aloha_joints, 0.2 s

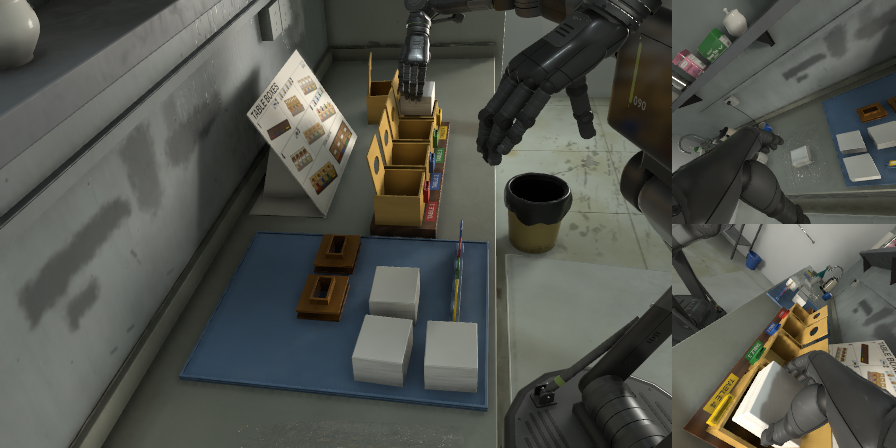R joints 50 89 -62 50 134 -91 -112, 289 -659 153, 6 -1 -100, 37 93 1, 84, tips 15 -1 126, 21 98 126, 4 97 126, -12 97 123, -28 96 106. L joints 110 58 -62 104 84 -104 43, 431 290 474, 0 0 -100, -100 0 0, 96, tips 15 12 123, 21 -106 124, 4 -106 125, -13 -107 122, -28 -104 102. Torso joints 353. Base. Camera 732 864 793, -10 -83 -56, -98 18 -9
[1.913, 1.010, -1.087, 1.812, 1.459, -1.819, 0.748, 1.00, 0.015, 0.012, 0.123, 0.021, -0.106, 0.124, 0.004, -0.106, 0.125, -0.013, -0.107, 0.122, -0.028, -0.104, 0.102, 0.878, 1.554, -1.075, 0.869, 2.336, -1.582, -1.957, 0.87, 0.015, -0.001, 0.126, 0.021, 0.098, 0.126, 0.004, 0.097, 0.126, -0.012, 0.097, 0.123, -0.028, 0.096, 0.106, 0.353, 0.000, 0.000, 0.000]

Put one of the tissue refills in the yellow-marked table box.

[1.913, 1.010, -1.087, 1.812, 1.459, -1.819, 0.748, 1.00, 0.015, 0.012, 0.123, 0.021, -0.106, 0.124, 0.004, -0.106, 0.125, -0.013, -0.107, 0.122, -0.028, -0.104, 0.102, 0.863, 1.526, -1.080, 0.837, 2.332, -1.580, -1.961, 0.72, 0.013, 0.031, 0.126, 0.021, 0.084, 0.128, 0.004, 0.083, 0.125, -0.012, 0.090, 0.123, -0.028, 0.096, 0.107, 0.353, 0.000, 0.000, 0.000]
